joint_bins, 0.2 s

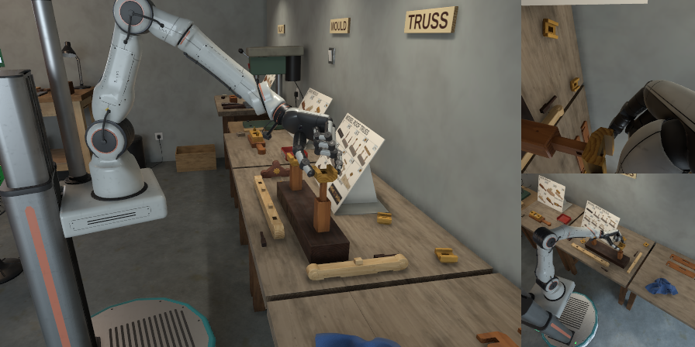R joints 19 14 117 94 -44 -113, 571 -377 242, -21 -78 -58, 96 -27 1, 31, tips 21 31 176, 22 102 178, 9 64 89, -14 61 80, -31 59 72. Torso joints 505. Base. Camera 42 -1164 592, 37 86 -36, 91 -41 -2

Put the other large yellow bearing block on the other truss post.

128 133 130 120 127 140 29 128 128 128 128 128 128 128 128 128 128 128 128 128 128 128 128 128 128 128
